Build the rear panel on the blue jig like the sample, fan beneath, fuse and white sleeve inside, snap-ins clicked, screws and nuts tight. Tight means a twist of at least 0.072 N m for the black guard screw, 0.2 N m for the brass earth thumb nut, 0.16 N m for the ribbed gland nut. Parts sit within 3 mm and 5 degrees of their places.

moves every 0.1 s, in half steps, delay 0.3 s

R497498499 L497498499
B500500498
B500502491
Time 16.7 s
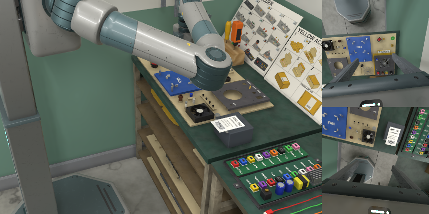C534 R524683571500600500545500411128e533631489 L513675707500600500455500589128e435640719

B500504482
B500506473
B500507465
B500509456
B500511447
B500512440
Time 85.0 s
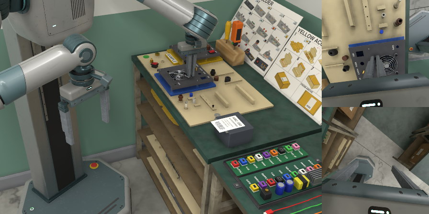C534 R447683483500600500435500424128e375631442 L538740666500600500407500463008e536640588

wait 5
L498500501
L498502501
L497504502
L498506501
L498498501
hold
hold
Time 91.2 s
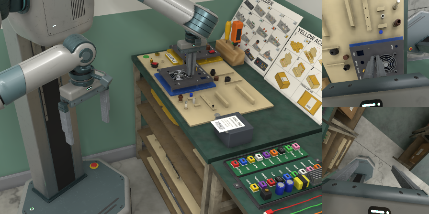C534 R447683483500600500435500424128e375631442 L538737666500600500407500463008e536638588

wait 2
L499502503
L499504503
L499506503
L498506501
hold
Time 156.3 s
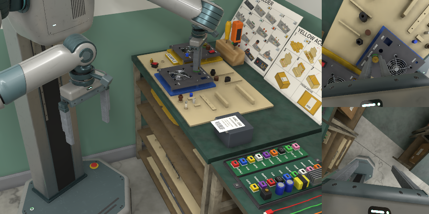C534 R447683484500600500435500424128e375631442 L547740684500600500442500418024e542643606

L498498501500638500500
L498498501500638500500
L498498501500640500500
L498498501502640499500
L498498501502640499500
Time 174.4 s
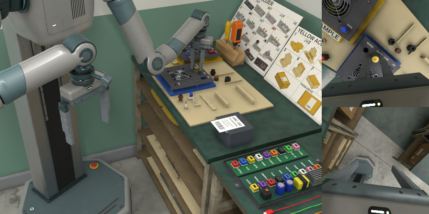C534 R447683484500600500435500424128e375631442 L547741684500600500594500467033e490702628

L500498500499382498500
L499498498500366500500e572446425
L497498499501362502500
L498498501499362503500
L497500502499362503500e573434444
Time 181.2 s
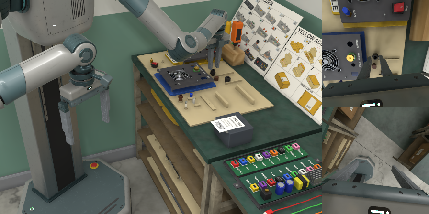C534 R447683484500600500435500424128e375631442 L569742690500600500588500547030e523678619

L500520500
L498514501
L498508501
hold
hold
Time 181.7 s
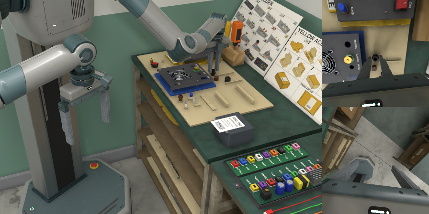C534 R447683484500600500435500424128e375631442 L568747690500600500588500547030e522679619

hold
L500498500500500500470
hold
hold
hold
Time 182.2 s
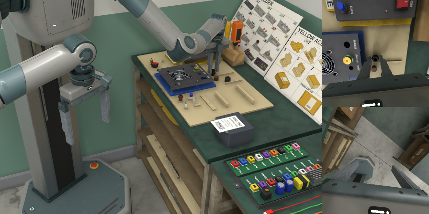C534 R447683484500600500435500424128e375631442 L568748690500600500588500547019e522679620

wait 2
L498486501
L496474501
L485454503
L467444505
L438442512
L411450519e482512488
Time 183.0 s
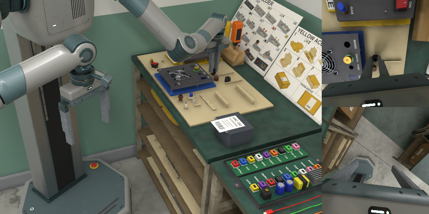C534 R447683484500600500435500424128e375631442 L568745690500600500588500547019e522679619

L396464524e482512488
L396476521e493500483
L413494518499502503500e496502486
L434504513e492506491
L460512508
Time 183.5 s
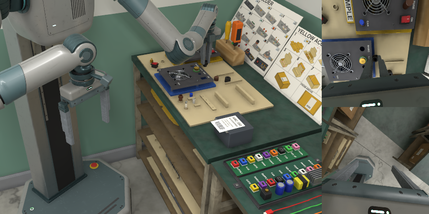C534 R447683484500600500435500424128e375631442 L553735693501600500588499547019e520680616

L477514506
L492510503500500500500
hold
L498500501
hold
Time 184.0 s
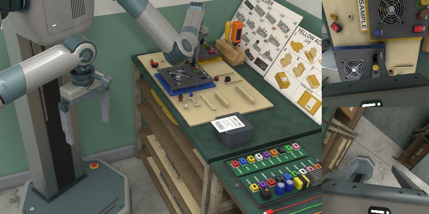C534 R447683484500600500435500424128e375631442 L542736695500600500589500546019e518682616

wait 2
L498500501
L498504501
L498508501
L498512501
L498512501
L498512501
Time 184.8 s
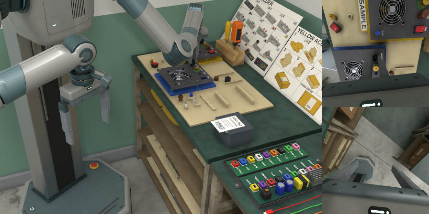C534 R447683484500600500435500424128e375631442 L542737695500600500589500546019e518682616

L498510501
L500508500
L500506500
hold
L498502501
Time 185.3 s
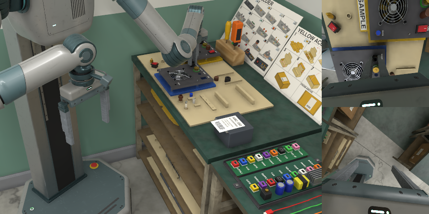C534 R447683484500600500435500424128e375631442 L542740695500600500589500546019e517683616

L498504501
L498506501
L498498501
hold
hold
hold
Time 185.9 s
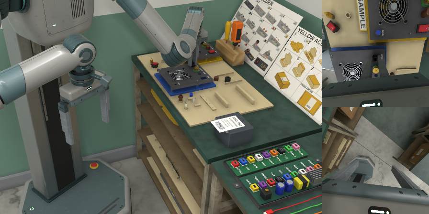C534 R447683483500600500435500424128e375631442 L542741695500600500589500546019e516683616

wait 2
L498500501
L498506501
L498512501
L497518499
L497522499
L497524499
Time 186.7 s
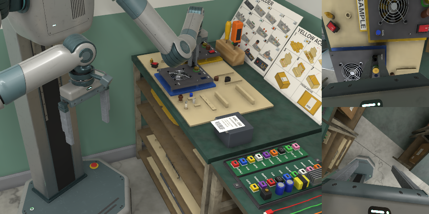C534 R447683483500600500435500424128e375631442 L542741695500600500589500546019e516683616

L497526499
hold
hold
L498514501
L498506501
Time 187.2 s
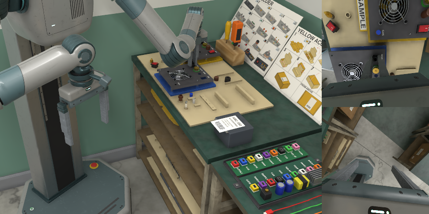C534 R447683483500600500435500424128e375631442 L542741695501600500589499546019e516683616

L498502501
L498500501500502500510
L498500501500502500509
hold
hold
L498496501
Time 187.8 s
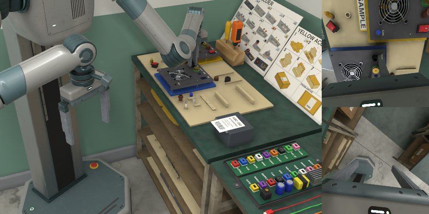C534 R447683484500600500435500424128e375631442 L542741695500600500589500546028e516684616

L497482499
L498470501e514486496
L498470501e531468489
Le547452483
Le553440479
Le555434482
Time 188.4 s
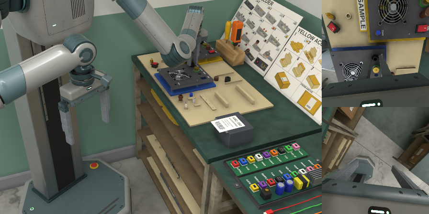C534 R447683484500600500435500424128e375631442 L542738695500600500589500546028e518682615

Le555432485
Le554430488
L499498498501500502496e551430490
L498488482e528452477
L497476459e506470455
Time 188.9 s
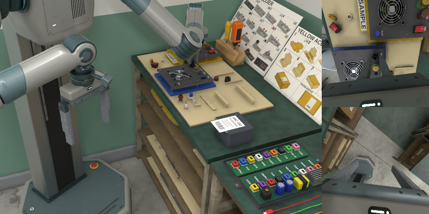C534 R447683484500600500435500424128e375631442 L542737695501600500589500546028e530668612

L493480425
L494494394
L493508372
L493514365e448476376
L493516365e443470379
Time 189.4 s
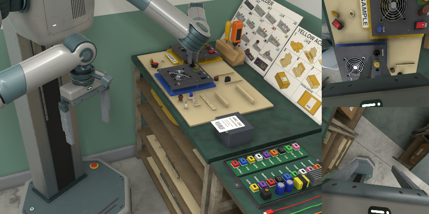C534 R447683484500600500435500424128e375631442 L542735687500600500589500546024e531661601

L493518365e439466384
L495520366e434466390
L493522367e438454397
L493524375e441454409
L494524384e442460421
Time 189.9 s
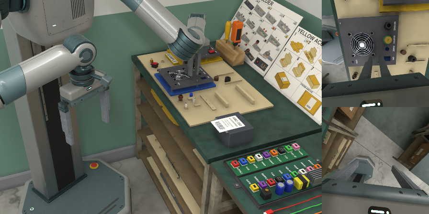C534 R447683483500600500435500424128e375631442 L541738658500600501589500546024e518655575

L495522402e446472438
L497518420
L496514445
L497510466
L499504484
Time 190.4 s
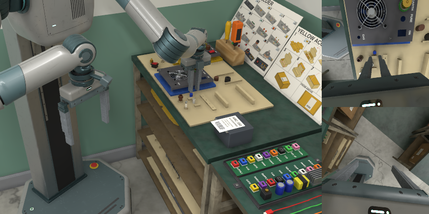C534 R447683483500600500435500424128e375631442 L540743633500600501589500546024e506647559

hold
hold
hold
hold
hold
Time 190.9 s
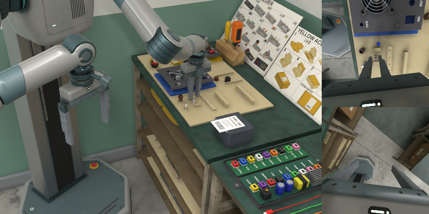C534 R447683483500600500435500424128e375631442 L539745626500600500589500546024e503646556

hold
L499500506
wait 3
L501508502
L501514502
L501522502
L499522503
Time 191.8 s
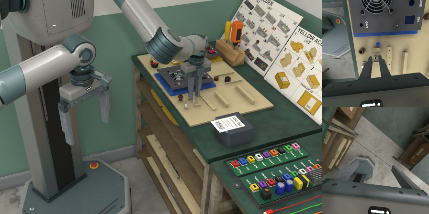C534 R447683483500600500435500424128e375631442 L539745627500600500589500546024e503647557

L499518503
hold
hold
hold
L501498502499500498484
